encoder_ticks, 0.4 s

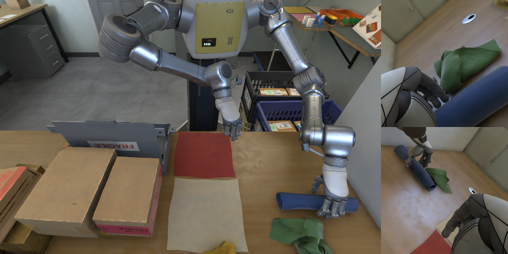R joints 88 46 -109 130 31 -69 113, 548 -42 134, 0 0 -100, 98 18 0, 23, tips 14 23 134, 16 78 135, 7 47 80, -11 43 71. L joints 48 27 -41 67 36 -57 24, 815 202 28, 0 0 -100, -97 23 0, 64, tips 12 -11 134, 25 -91 136, 6 -91 135, -11 -92 131. Torso joints 698. Base. Camera 1056 -273 682, -72 10 -69, 15 99 -1
3048,2567,808,3527,2396,1263,3338,23,14,23,134,16,78,135,7,47,80,-11,43,71,2594,2359,1584,2808,2453,1402,2326,64,12,-11,134,25,-91,136,6,-91,135,-11,-92,131,698,0,0,2048

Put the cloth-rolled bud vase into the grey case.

3048,2567,808,3527,2396,1263,3338,23,14,22,134,16,79,135,7,47,80,-11,43,71,2594,2359,1584,2808,2453,1402,2326,48,14,-19,134,25,-83,136,7,-82,135,-11,-83,131,698,0,0,2048
